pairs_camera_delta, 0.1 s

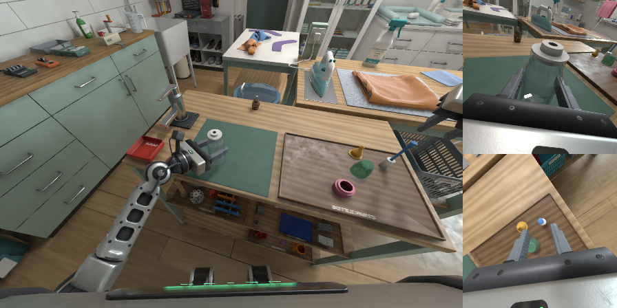R 520 -58 391, 26 32 91, 77 50 -39, 41. L -45 -30 526, 72 -39 58, 68 57 -46, 57. Base. Camera 460, 0 -63 -78

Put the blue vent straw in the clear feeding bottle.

R: position x=+4 y=+2 z=+7 rotation rx=+0.0 ry=+0.7 rz=+0.6 | L: position x=+0 y=+0 z=+0 grip=-10 | base forward=+0 left=+0 turn_left=+0.0
